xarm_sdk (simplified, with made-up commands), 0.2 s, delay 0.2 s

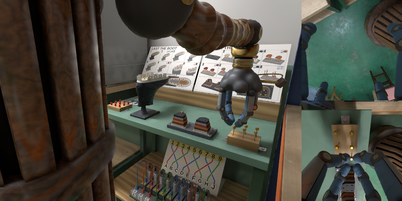R 341 -430 90, 0 0 -100, -42 91 0, 16, tips 0 -18 179, 18 0 179, 0 18 179, -18 0 179. L 348 353 277, 0 0 -100, 0 -100 0, 195, tips 0 110 179, 110 0 179, 0 -110 179, -110 0 179. Base. Camera -295 -320 321, 92 29 -27, 30 -96 0
right.set_servo_cartesian([340.5, -429.9, 90.0, -179.8, 0.1, -155.2])
right.set_gripper_position(72)
right.move_thumb(0.0, -18.2, 179.0)
right.move_index(18.2, 0.0, 178.7)
right.move_middle(0.0, 17.9, 178.5)
right.move_ring(-18.0, 0.1, 178.8)
left.set_servo_cartesian([347.8, 352.7, 277.3, 180.0, -0.2, -0.1])
left.set_gripper_position(850)
left.move_thumb(0.0, 109.7, 178.9)
left.move_index(109.8, 0.0, 178.8)
left.move_middle(0.0, -109.8, 178.8)
left.move_ring(-109.8, 0.0, 178.8)
base.move(0.0, 0.0, 0.0)

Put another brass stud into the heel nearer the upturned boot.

right.set_servo_cartesian([341.3, -430.0, 69.2, -179.8, 0.0, -155.2])
right.set_gripper_position(75)
right.move_index(19.0, 0.0, 179.1)
right.move_middle(0.0, 18.0, 178.5)
right.move_ring(-17.5, 0.1, 178.8)
left.set_servo_cartesian([347.7, 352.3, 277.4, 179.9, -0.3, -0.1])
left.move_thumb(0.0, 109.8, 178.8)
left.move_index(109.9, 0.0, 178.8)
left.move_middle(0.0, -109.9, 178.8)
